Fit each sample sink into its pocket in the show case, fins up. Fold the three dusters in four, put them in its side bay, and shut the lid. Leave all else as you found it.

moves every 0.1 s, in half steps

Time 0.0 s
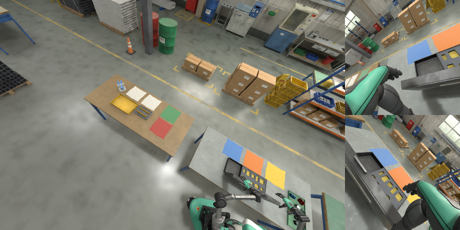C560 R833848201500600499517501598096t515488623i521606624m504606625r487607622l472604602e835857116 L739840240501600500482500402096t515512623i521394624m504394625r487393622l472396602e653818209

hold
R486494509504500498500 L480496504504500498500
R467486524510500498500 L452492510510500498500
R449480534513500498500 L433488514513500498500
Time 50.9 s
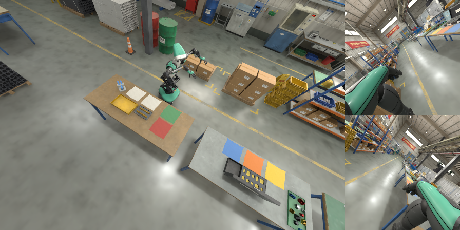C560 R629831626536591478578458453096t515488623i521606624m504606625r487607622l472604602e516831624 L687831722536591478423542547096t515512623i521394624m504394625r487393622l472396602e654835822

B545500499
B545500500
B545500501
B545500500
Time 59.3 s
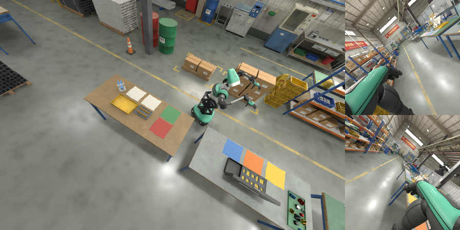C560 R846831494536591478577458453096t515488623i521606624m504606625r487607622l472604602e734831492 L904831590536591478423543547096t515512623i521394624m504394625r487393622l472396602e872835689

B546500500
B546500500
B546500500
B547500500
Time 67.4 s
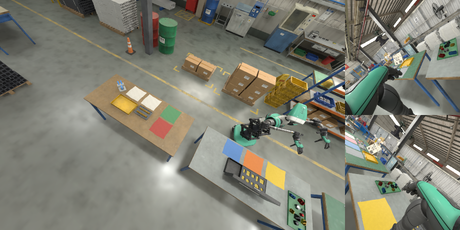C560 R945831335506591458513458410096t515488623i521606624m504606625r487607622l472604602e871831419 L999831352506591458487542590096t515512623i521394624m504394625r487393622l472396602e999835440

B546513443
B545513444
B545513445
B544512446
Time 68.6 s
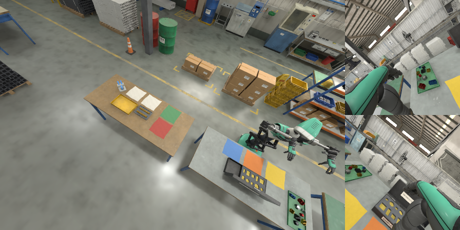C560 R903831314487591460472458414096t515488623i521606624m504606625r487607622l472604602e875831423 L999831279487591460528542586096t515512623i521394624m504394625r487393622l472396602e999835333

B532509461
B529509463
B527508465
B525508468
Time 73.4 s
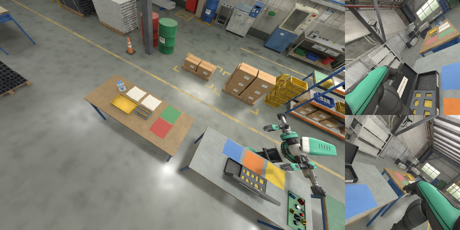C560 R870831398458591498409458497096t515488623i521606624m504606625r487607622l472604602e962831462 L874831286457591498590543503096t515512623i521394624m504394625r487393622l472396602e955835221

hold
R499506499 L499506501e490518499
R497522500e507506498 L497522500e473544502
R494540500e513514498 L494542500500500497500e462570503
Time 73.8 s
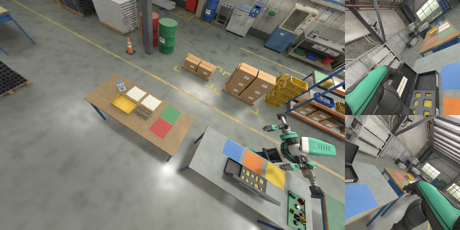C560 R869833398458591498409458497096t515488623i521606624m504606625r487607622l472604602e962832462 L874833286458591498590543503096t515512623i521394624m504394625r487393622l472396602e953840221

R494550500500500497500e510528498 L494552500e462580503
R497556500e503540500 L497556500e462584503
R500546500e500542500 L497546500e466576504
R500536500e497542500 L500538500e468564505
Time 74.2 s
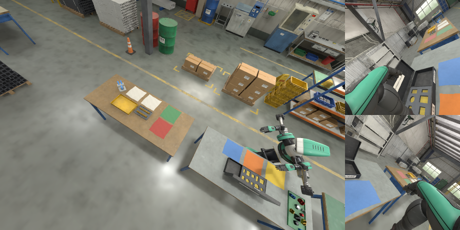C560 R868845398459591498409459497096t515488623i521606624m504606625r487607622l472604602e963839462 L872845286458591498591542503096t515512623i521394624m504394625r487393622l472396602e945857221

R503538500e497544500 L503538500e466564507
R503542500e497546500 L503540500e463568507
R503538500e497546500 L501538501e461568510
R503532500e499544499 L503532500e457566514
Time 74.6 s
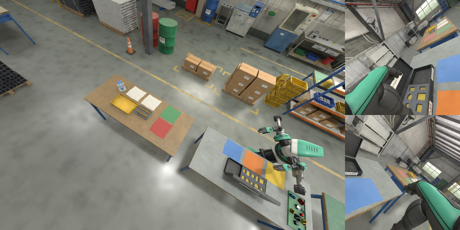C560 R868854398459591498409459497096t515488623i521606624m504606625r487607622l472604602e963849462 L873854286458591498591542503096t515512623i521394624m504394625r487393622l472396602e938872223

R506520500500500503500e500540497 L506522500e450562519
R507504501e506520497 L507506501e458540518
Re508500497 L506494503500500503500e481516512
R506494500
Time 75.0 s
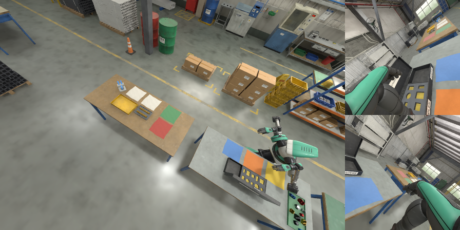C560 R869856398458591498409458497096t515488623i521606624m504606625r487607622l472604602e963854461 L873856286457590498590543503096t515512623i521394624m504394625r487393622l472396602e930880226

L503502500
hold
hold
R497502500
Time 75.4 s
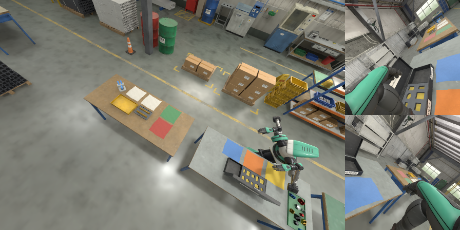C560 R870856398458591498409458497096t515488623i521606624m504606625r487607622l472604602e964854461 L874856286457590498590543503096t515512623i521394624m504394625r487393622l472396602e930881226

Li501500500m501500500r500516501l500505502
Li502500500r500544493l502529507
Li502500500m502500500r502561465l506557491
Lr503545448l507557463
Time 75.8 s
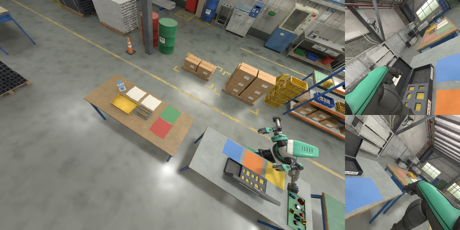C560 R870856398458591498409458497096t515488623i521606624m504606625r487607622l472604602e964854461 L874856286457590498590543503096t515512623i523395624m505394625r488442610l474431608e930881226

Lr502517459l504530455
Lr501503483l500506469
Lr500500497l500500491
L501500499t500499500i500505501m500502500r500500496l501500496
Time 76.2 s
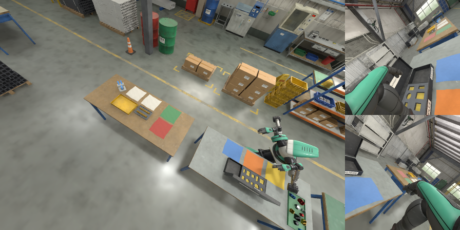C560 R869856398458591498409458497096t515488623i521606624m504606625r487607622l472604602e964854461 L874856286457590498590543503096t515512623i523394624m506394625r490460570l478461562e930881226

L511502488500498497500t500493501i500510501m500507500e515494490
L522506474500494497500t500489501i501514501m500512500l500499498e537490475
L539508455501488496500t500485501i501512500m500512500e560486463
L553508437501484496500t500488500i500510500m500512500e581488455
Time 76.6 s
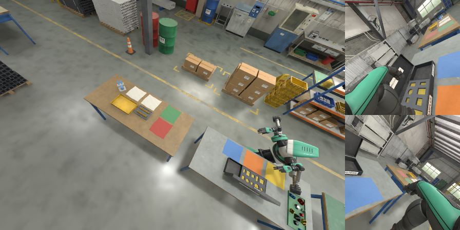C560 R869856398458591498409458497096t515488623i521606624m504606625r487607622l472604602e964854461 L878857280459591496591541508078t515500624i524410626m506406625r490460567l479461560e937879221

L559512431503484494500t500494500i500504500m500510500e588496459
L559512431503484494500t500495500i500503500m500505500e591502464
L559512431503484494500t500496500i500501500m501500500
L559512431503484494500t500490500i500504500m500502500r500500498l501500499
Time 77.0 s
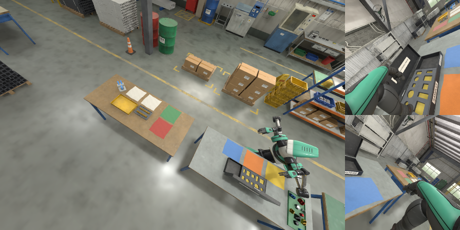C560 R869856398458591498409458497096t515488623i521606624m504606625r487607622l472604602e964854461 L891860265463593493590538520063t515492624i524415626m506414625r490460567l478461560e958879213

L560512430501482493500t500499500i500500499m500501500r500500499l501500500
L560512430501482493500i500500499m500502500
L559512431501484493500i500499500r500500501
L559510431501484496500
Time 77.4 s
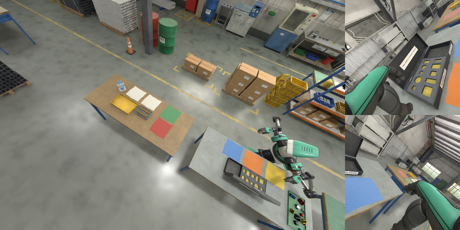C560 R869856398458591498409458497096t515488623i521606624m504606625r487607622l472604602e964854461 L904863250468594490589533531060t515490624i524416625m506416625r490460566l479461560e986878212

L558510429501482496500
L558512429503482494500
L559514431501482493500
L559514431501484493500
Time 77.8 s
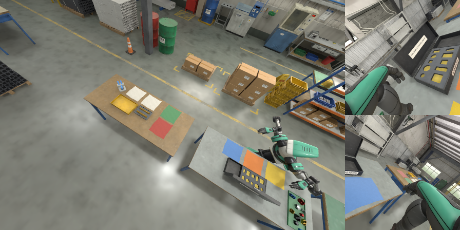C560 R869856398458591498409458497096t515488623i521606624m504606625r487607622l472604602e964854461 L916866235473595487585530543060t515491624i524416625m507416625r490460566l479461560e999880219

L557512430501484493500
L557512430503482494500e548524531
L559514431503484494500e536532526
L557516430503486494500e529532524
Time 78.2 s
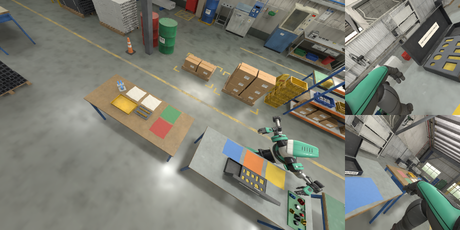C560 R870856398458591498409458497096t515488623i521606624m504606625r487607622l472604602e964854461 L929868220479597487581525554060t515491624i524416625m507416625r490460566l479461560e999886226

L556518429504486493500e531526526
L556518429504486493500e528518526
L557516430505486494500e528516526
L557516430505486494500e525512523
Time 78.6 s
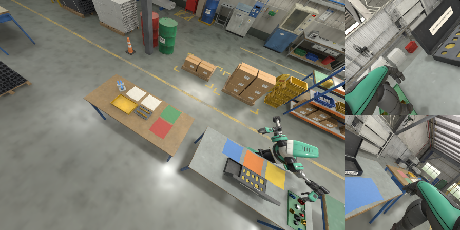C560 R869856398458591498409458497096t515488623i521606624m504606625r487607622l472604602e964854461 L941872205484598489576520563060t515491624i524416625m507416625r490460566l479461560e999891232

L557516430505486494500e516508518
L556516429504486493500e502520504
L554518430503488494500e491524497
L554518430505488494500
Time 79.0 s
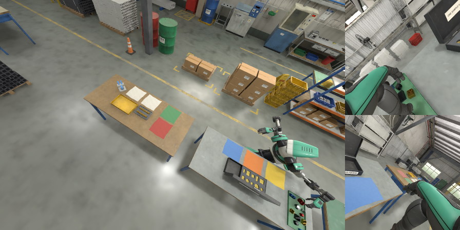C560 R869856398458591498409458497096t515488623i521606624m504606625r487607622l472604602e963854461 L954876189489599491570514570060t515491624i524416625m507416625r490460566l479461560e999895234

L557518430505486494500
L557516430504486493500
L556516432504488493500
L554516430504488496500
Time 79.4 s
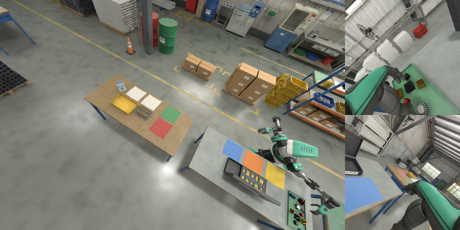C560 R870856398458591498409458497096t515488623i521606624m504606625r487607622l472604602e963854461 L966880174494600495563507577060t515491624i524416625m507416625r490460566l479461560e999893235

L556518429504486496500
L556518429504486493500
L552516436504488493500
L543514445503490494500
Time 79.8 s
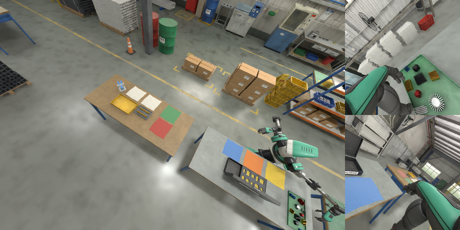C560 R870856398458591498409458497096t515488623i521606624m504606625r487607622l472604602e963854461 L978884159499600499556502583060t515491624i524416625m507416625r490460566l479461560e999890233

L532510456501492496500
L524506468501494499500
L514502483500496500500
L504500496
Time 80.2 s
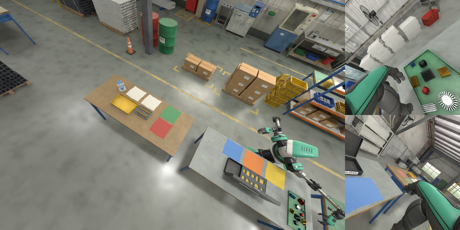C560 R869856398458591498409458497096t515488623i521606624m504606625r487607622l472604602e963854461 L984885152500600500552500585060t515491624i524416625m507416625r490460566l479461560e999888232

hold
hold
L490506488t500498500i500502500m500502500
L476516473500498500500t500495500i500505500m500505500
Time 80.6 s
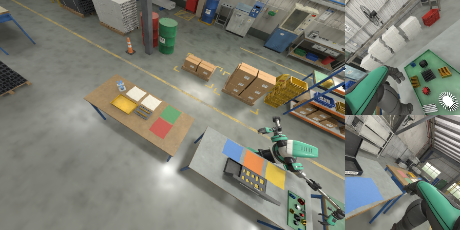C560 R870856398458591498409458497096t515488623i521606624m504606625r487607622l472604602e963854461 L983886151500600500552500586059t515491624i524416625m507416625r490460566l479461560e999888231

L460526455500496500500t500495500i500505500m500505500
L450532445500494500500t500495500i500505500m500505500
L446534441499494499500t500496500i500504500m500504500
L447534440499494499500t500494499m500503499r500500499l500500499
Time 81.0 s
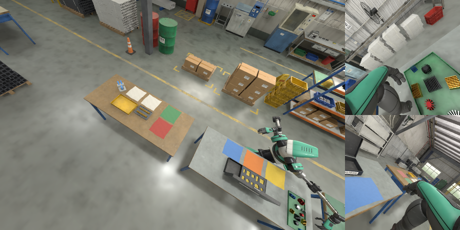C560 R869856398458591498409458497096t515488623i521606624m504606625r487607622l472604602e963854461 L973892140500600500549499587047t515484624i524423625m506423625r490460566l479461560e999886225

L447534440500494500500t500499500m500501500l499500500
L447536440499494501500t500496500i500503500m500503500l500500499
L446536438497494500500t500501500i499500500m500500501l500500501
L446534438497494500500t500501500i500499500m500499500r500500501l501500500
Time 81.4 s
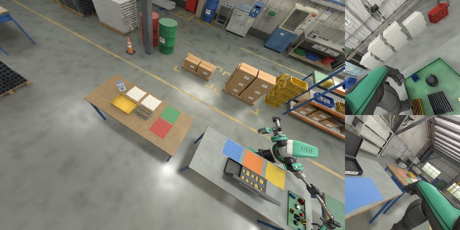C560 R869856398458591498409458497096t515488623i521606624m504606625r487607622l472604602e963854461 L962900127500600501545499589041t515481624i524425625m506425625r490460566l479461559e999884218

L446534441497494500500
L450538445499494499500
L463544455
L475548468
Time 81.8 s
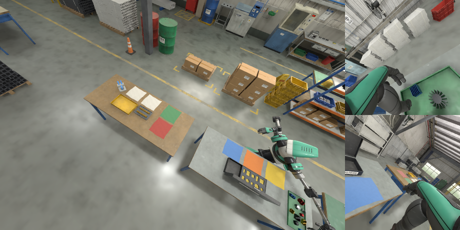C560 R869856398458591498409458497096t515488623i521606624m504606625r487607622l472604602e963854461 L951909116501600501542499591044t515482624i524424625m506423625r490460566l479461559e990883213

L488540481
L495530490
L498516496
hold
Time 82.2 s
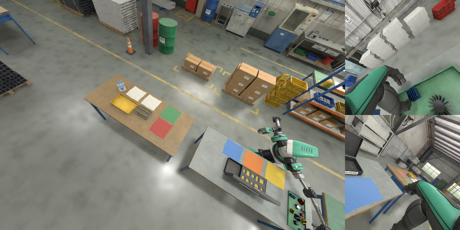C560 R870856398458591498409458497096t515488623i521606624m504606625r487607622l472604602e963854461 L950916113501600500542499591044t515482624i524424625m506423625r490460566l479461559e987883212

hold
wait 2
L500504500
L501510501499498501500
L501510501
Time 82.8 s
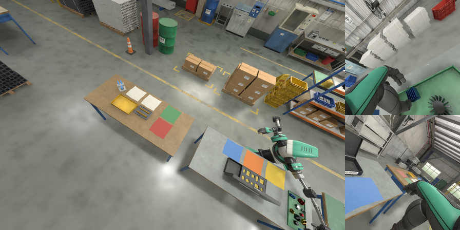C560 R869856398458591498409458497096t515488623i521606624m504606625r487607622l472604602e963854461 L949917113500600500541500591044t515482624i524424625m506423625r490460566l479461559e988884212

L501510501
L499510501
L499510501
L501510501
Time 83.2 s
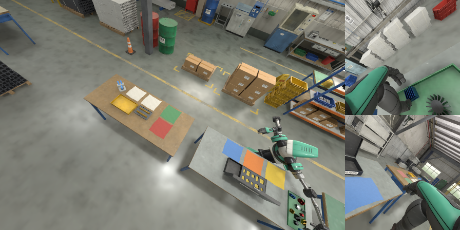C560 R869856398458591498409458497096t515488623i521606624m504606625r487607622l472604602e963854461 L949919113500600500541500591044t515482624i524424625m506423625r490460566l479461559e989884212

L501510501
L501510501
L500512500
L500512500
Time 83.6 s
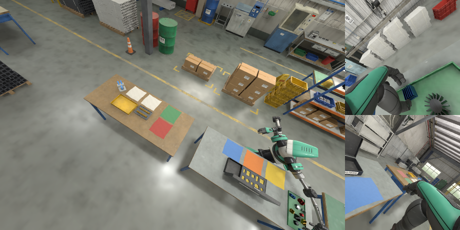C560 R869856398458591498409458497096t515488623i521606624m504606625r487607622l472604602e963854461 L949922113500600500541500591044t515482624i524424625m506423625r490460566l479461559e990885213

L500510500
L500510500
L500510500
L501510501
